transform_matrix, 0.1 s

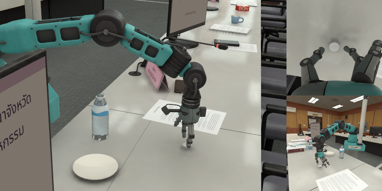R 352 561 37, 0 -1 -100, -93 36 0, 47, tips 0 -32 122, 19 86 109, 0 30 123, -19 86 109. Camera 1225 -114 650, -80 46 -39, 48 88 5
matrix: -0.356 -0.934 -0.003 0.352 -0.934 0.356 -0.011 0.561 0.011 -0.001 -1.000 0.037; gripper: 0.047; thumb: 0.000 -0.032 0.122; index: 0.019 0.086 0.109; middle: 0.000 0.030 0.123; ring: -0.019 0.086 0.109

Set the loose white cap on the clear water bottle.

matrix: -0.357 -0.934 -0.002 0.351 -0.934 0.357 -0.010 0.567 0.010 -0.002 -1.000 0.021; gripper: 0.037; thumb: 0.000 -0.028 0.122; index: 0.019 0.087 0.108; middle: 0.000 0.025 0.123; ring: -0.019 0.087 0.108
